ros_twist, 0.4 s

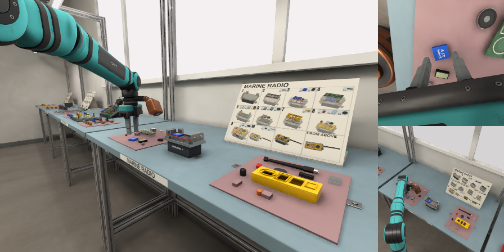R 594 524 47, 0 0 -100, 87 49 0, 41. Camera 277 -254 216, 64 75 -18, 76 -65 -1

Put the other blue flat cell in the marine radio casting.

twist: {linear: {x: 0.002, y: -0.003, z: -0.057}, angular: {x: 0.00, y: 0.00, z: 0.00}}
gripper: {position: 0.045}
